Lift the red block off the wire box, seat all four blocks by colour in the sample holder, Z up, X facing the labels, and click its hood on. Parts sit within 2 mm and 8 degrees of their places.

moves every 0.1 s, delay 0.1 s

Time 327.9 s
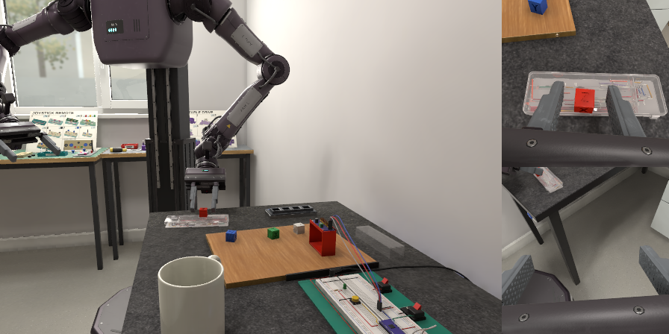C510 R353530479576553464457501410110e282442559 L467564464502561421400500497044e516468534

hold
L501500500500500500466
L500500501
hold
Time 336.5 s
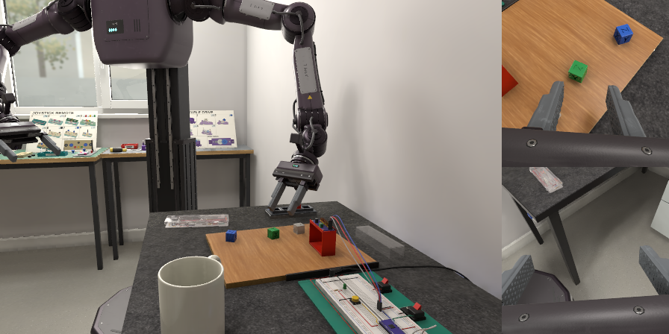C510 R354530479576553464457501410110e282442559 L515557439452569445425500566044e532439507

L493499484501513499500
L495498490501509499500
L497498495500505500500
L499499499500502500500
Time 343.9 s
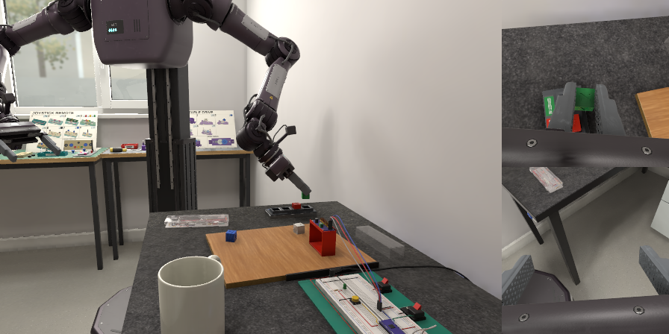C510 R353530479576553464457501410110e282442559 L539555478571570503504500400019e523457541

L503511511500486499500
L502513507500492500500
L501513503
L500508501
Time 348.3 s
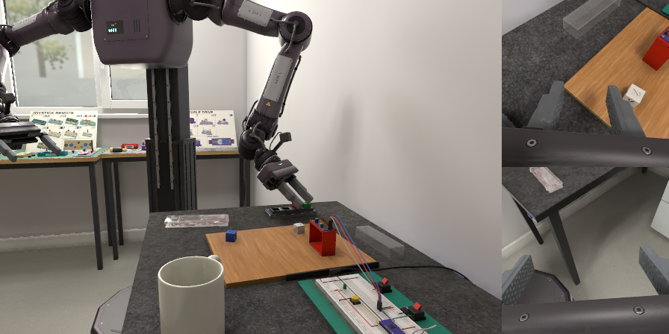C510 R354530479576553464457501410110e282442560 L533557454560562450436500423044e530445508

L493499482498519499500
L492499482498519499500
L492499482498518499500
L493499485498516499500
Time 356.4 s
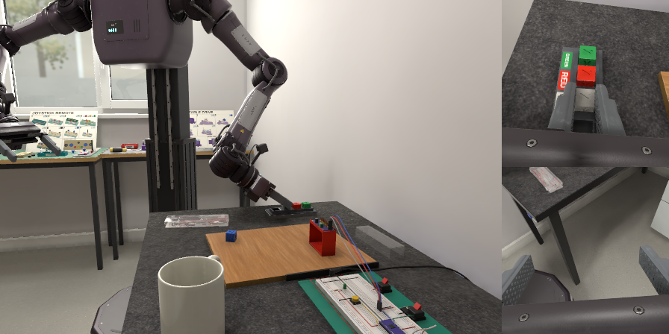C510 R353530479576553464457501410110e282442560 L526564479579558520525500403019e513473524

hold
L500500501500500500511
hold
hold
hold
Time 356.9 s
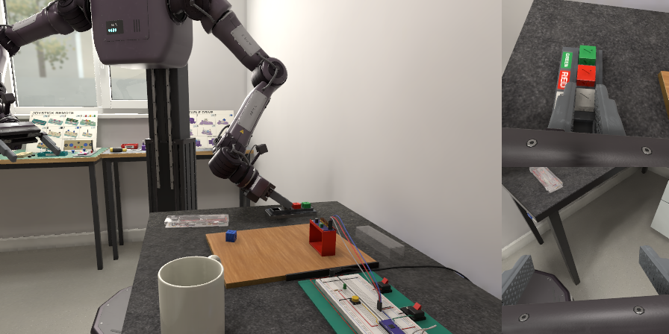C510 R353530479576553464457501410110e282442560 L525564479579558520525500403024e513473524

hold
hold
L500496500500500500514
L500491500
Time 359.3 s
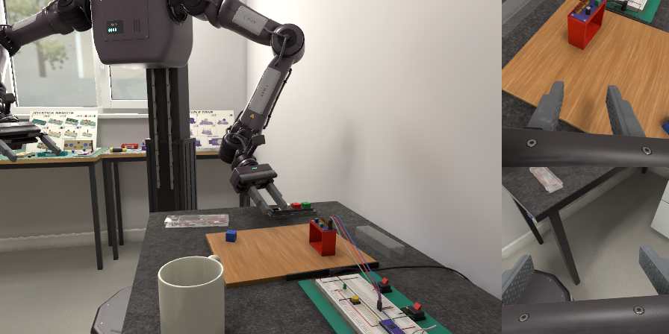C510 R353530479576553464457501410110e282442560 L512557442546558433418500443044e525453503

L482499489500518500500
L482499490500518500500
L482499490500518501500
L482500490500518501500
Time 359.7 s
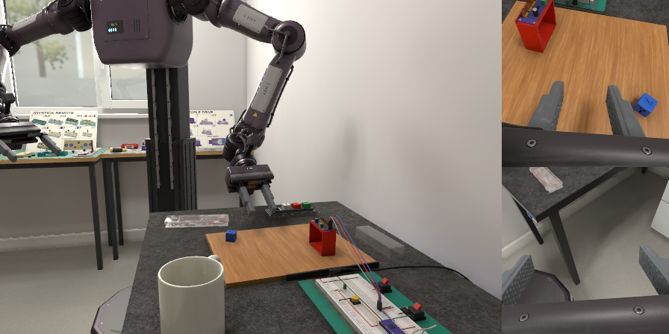C510 R353530479576553464457501410110e282442560 L504556437526559423405500468044e526451502

L482499490500519500500
L481499490499519500500
L482499491500518500500
L482499492500518500500
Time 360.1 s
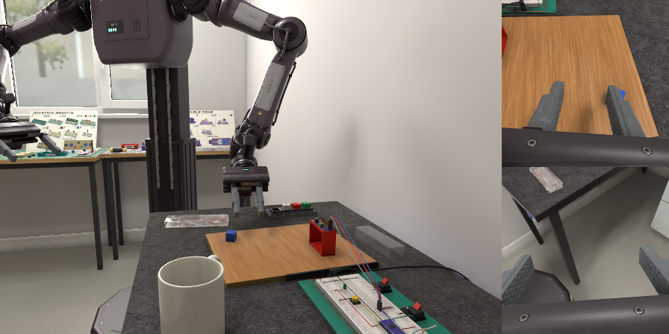C510 R353530479576553464457501410110e282442560 L497557433506558419400500492044e526449502

L483499491500517500500
L485499493500515501500
L488499495500512501500
L492499497500508500500
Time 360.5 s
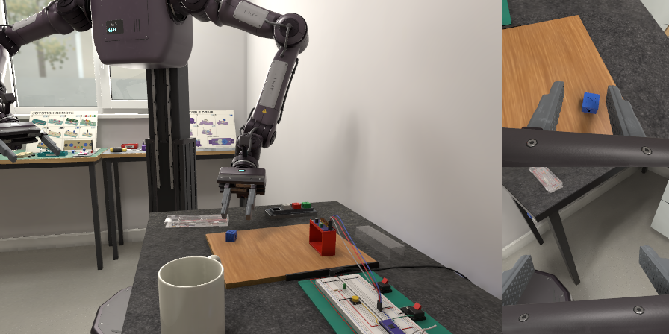C510 R353530479576553464457501410110e282442560 L490556429487558420401500516044e527448500

L496499499500505500500
hold
hold
hold
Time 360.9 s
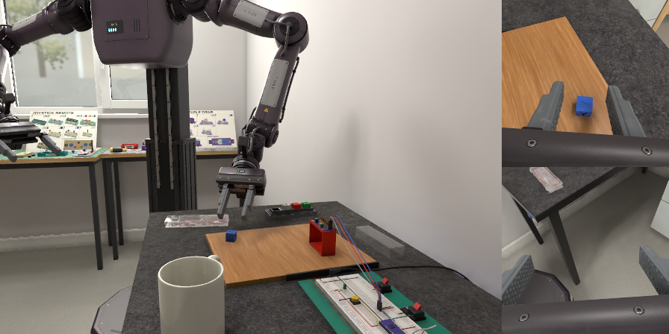C510 R353530479576553464457501410110e282442560 L489556428482559421403500522044e527447500

hold
hold
L499499501
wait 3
L499503499
L499507498
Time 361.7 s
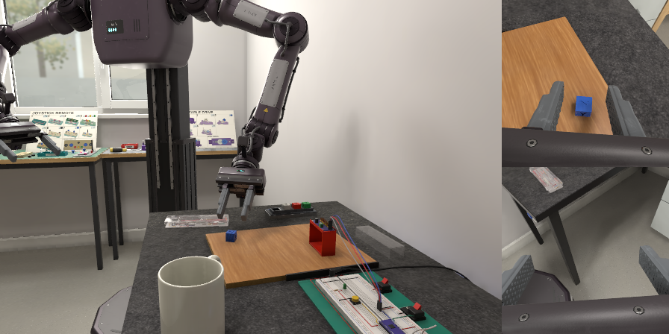C510 R353530479576553464457501410110e282442560 L488556428482559421403500522044e527448500

L499513497
L498518497
L499516498
L500510500
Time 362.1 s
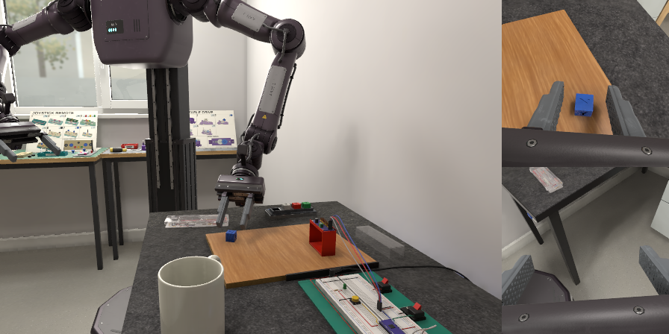C510 R353530479576553464457501410110e282442560 L488562426482559421403500522044e524452499

L500504501
hold
hold
L500499501500500500460
L500499501500500500460
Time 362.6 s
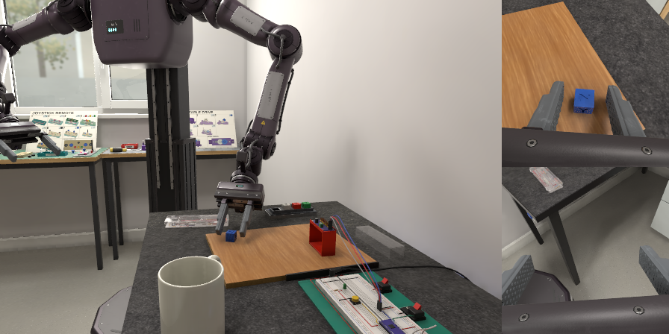C510 R353530479576553464457501410110e282442560 L488565426482559421403500522044e523455499

L500499501500500500460
hold
L500499501500500500470
hold
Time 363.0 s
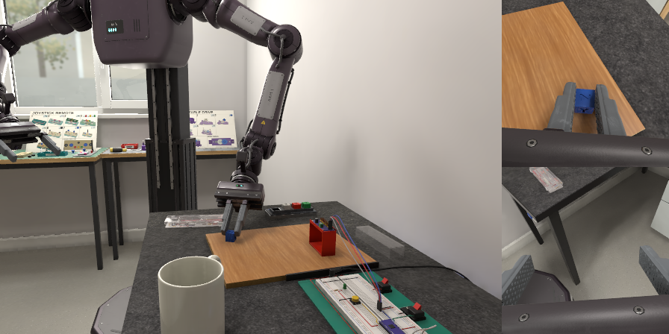C510 R353530479576553464457501410110e282442560 L488565426482559421403500522019e523455499

hold
L500496500
L500492500
L500486501
L501482501
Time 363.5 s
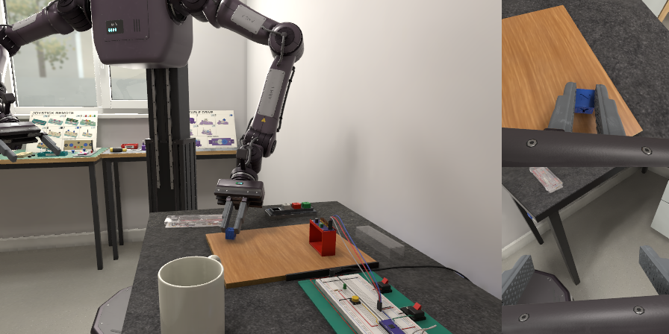C510 R353530479576553464457501410110e282442560 L488562426482559421402500522019e524452499

L500485501
L500490501
L500494500
hold
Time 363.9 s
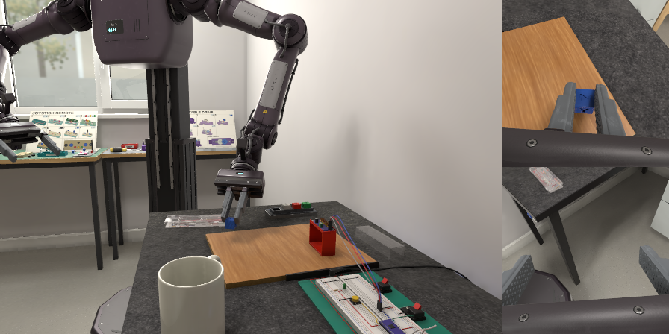C510 R353530479576553464457501410110e282442560 L488557426482559421403500522019e526448499

hold
hold
L504499502500497500500
L508499503500494500500
L511499504499492500500
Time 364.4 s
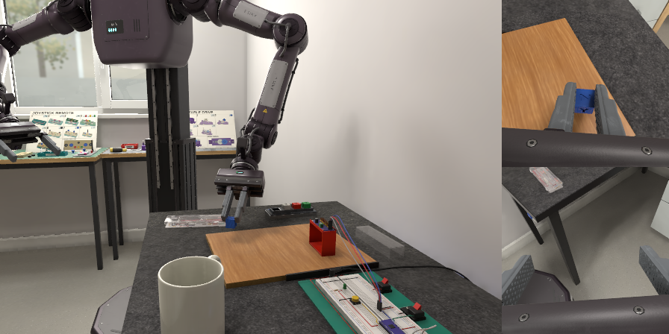C510 R353530479576553464457501410110e282442560 L489557426484559421402499519019e527448500

L514499505499489500500
L518499507500485500500
L521499508500483499500
L521499509500482499500
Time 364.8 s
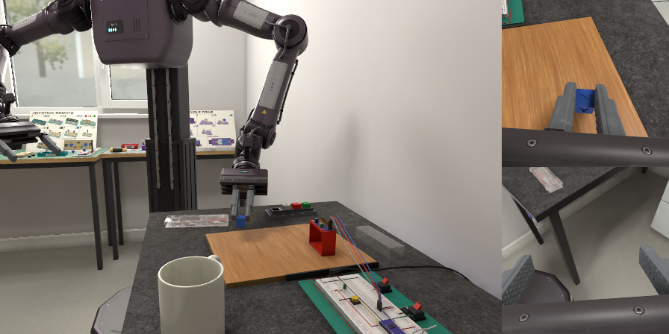C510 R354530479576553464457501410110e282442560 L495557428497558419400499504019e527448501

L520499510500482500500
L519499511500482500500
L518499511500482500500
L516498511500481500500
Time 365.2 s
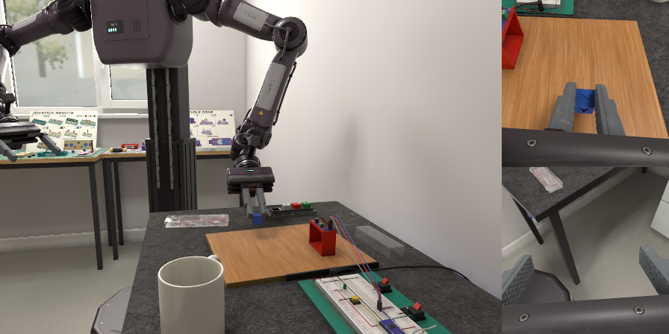C510 R353530479576553464457501410110e282442560 L504557432519559421403500477019e526450502

L515499513500481500500
L514499515500482500500
L512498515500482500500
L510498516500482499500
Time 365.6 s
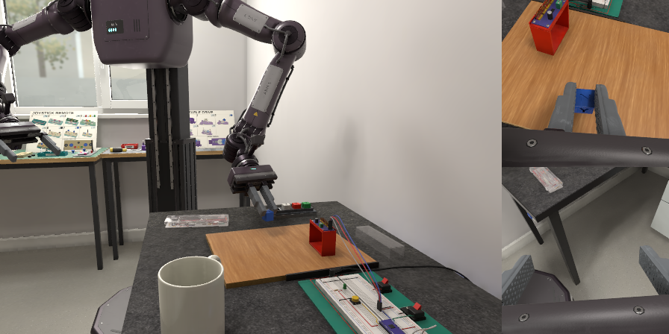C510 R353530479576553464457501410110e282442559 L511556438542559431415500448019e526452504

L508499517500482499500
L506499519500482500500
L505499519500482500500
L504499520500482500500
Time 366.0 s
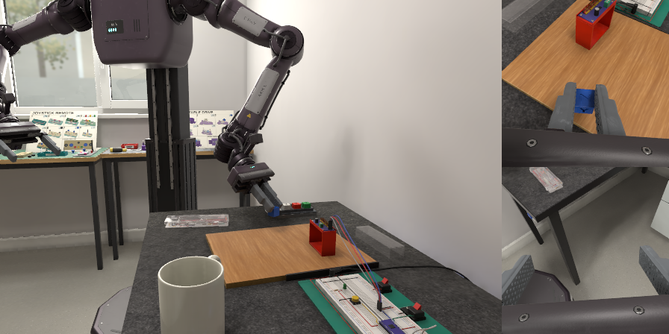C510 R353530479576553464457501410110e282442559 L514556445558559443430500429019e524455504

L504499521500482500500
L503499521500482500500
L503499520500482499500
L503499520500482500500
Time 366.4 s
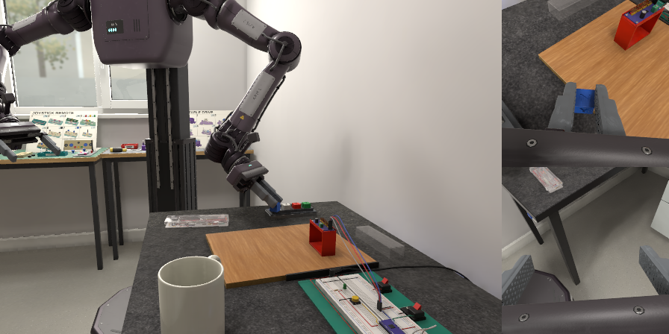C510 R353530479576553464457501410110e282442559 L516556455572559464455500411019e522460507

L503499521500482500500
L503499522500482500500
L503499521500482500500
L502499520500481500500
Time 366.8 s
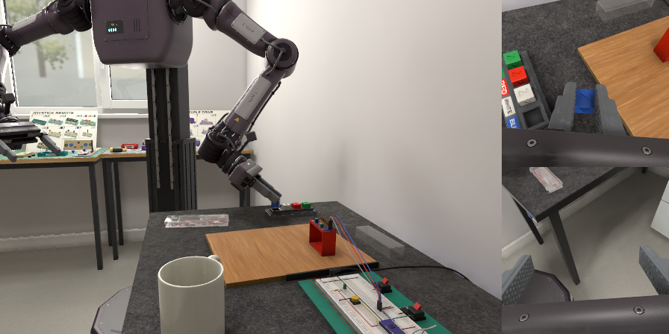C510 R353530479576553464457501410110e282442560 L517555464579559485481500402019e520464511

L501499520500482499500
L502499521500482499500
L502500521500482500500
L501505518500484500500
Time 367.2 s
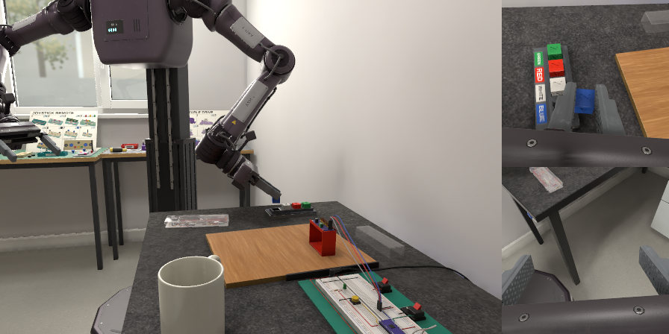C510 R353530479576553464457501410110e282442559 L518555472581559507509500400019e517468514

L501510515500487500500
L500512509500493500500
L500512504500498500500
L500507500
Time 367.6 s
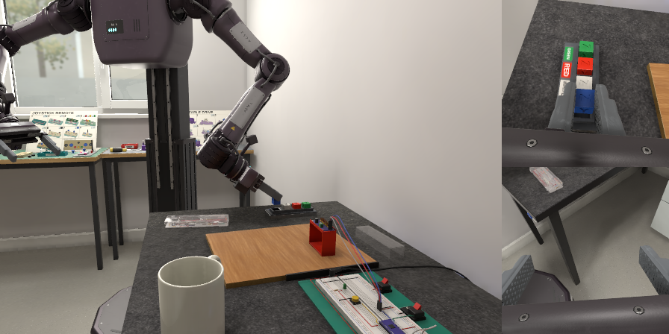C510 R353530479576553464457501410110e282442559 L518559478579559520525500403019e514472517

L500502500
hold
hold
hold
L501501501
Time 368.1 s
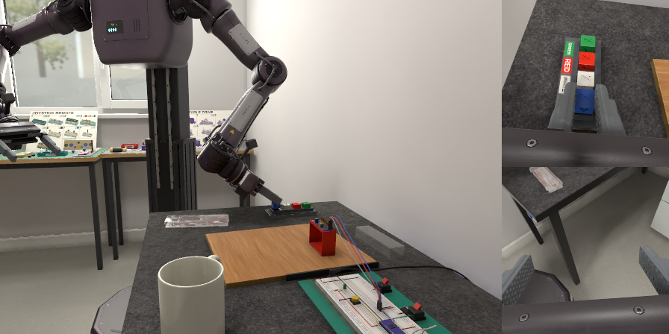C510 R353530479576553464457501410110e282442559 L518561478578559520525500403019e512473517

L501503501
L500504501
L500504500
L500503500
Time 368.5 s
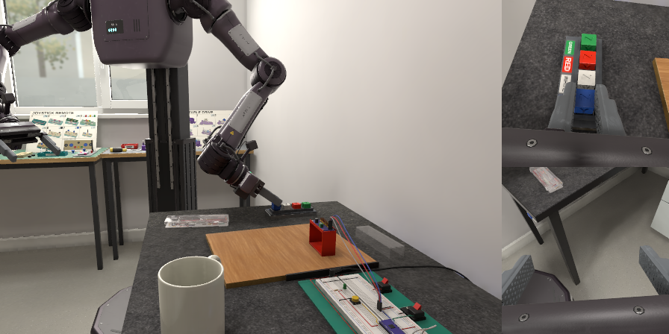C510 R353530479576553464457501410110e282442559 L518562478579559520525500403019e511474518

L500504501500500501500
L500504501
L500503501
hold
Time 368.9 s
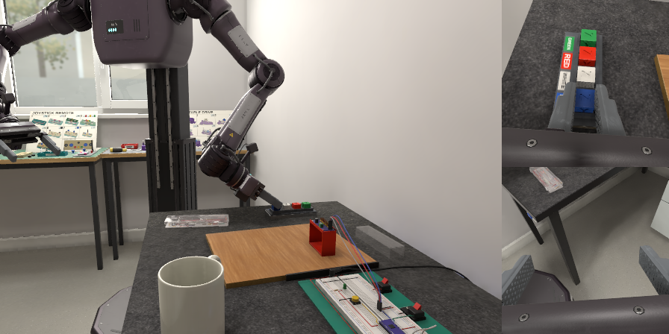C510 R353530479576553464457501410110e282442559 L518564478578559520525500403019e510475519

hold
L500500501500500500511
hold
hold
hold
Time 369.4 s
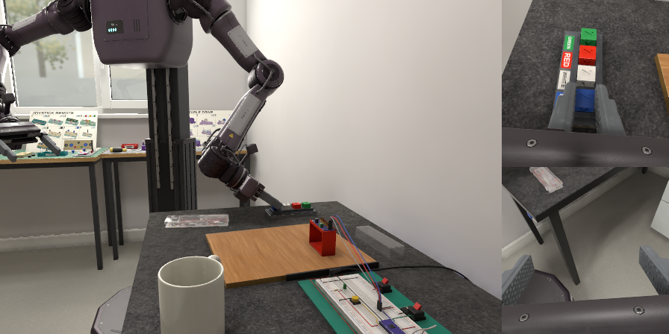C510 R353530479576553464457501410110e282442559 L518564478578559520525500403024e510476518

L500499500500500500526
L500494500
L502487499
L508482495500505500500
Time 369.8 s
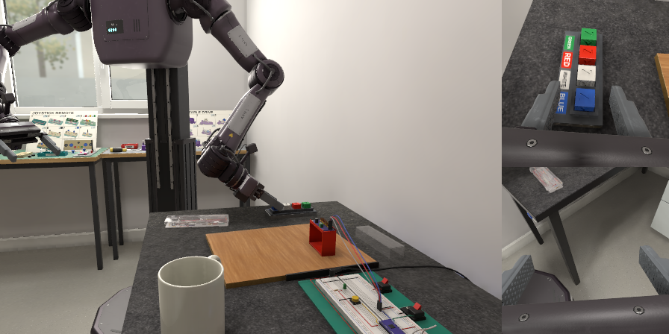C510 R353530479576553464457501410110e282442559 L518563477578559520525500403056e512474518

L514480489500511500500
L520485484500515501500
L523491481500517501500
L524495480500519500500
